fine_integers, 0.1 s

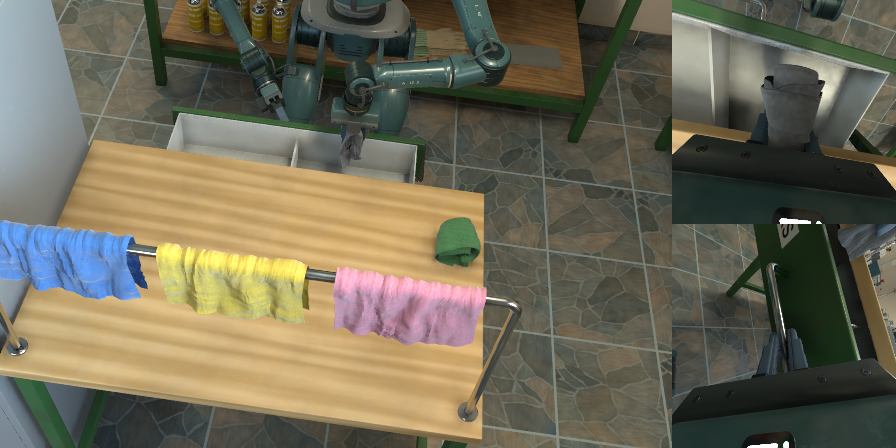R 284 -131 696, 68 57 -46, 56 0 83, 12. L 425 42 831, -4 1 -100, 0 100 0, 28. Base. Camera 1755 58 2210, -61 -2 -79, -11 99 7
28445,-13103,69571,14412,20207,14633,1167,42519,4203,83100,-73,-31060,-78,2825,0,0,0

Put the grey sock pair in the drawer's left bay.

27939,-13206,69361,14471,20343,14547,22,42473,3944,79884,-104,-31017,-127,2796,20,-7,0
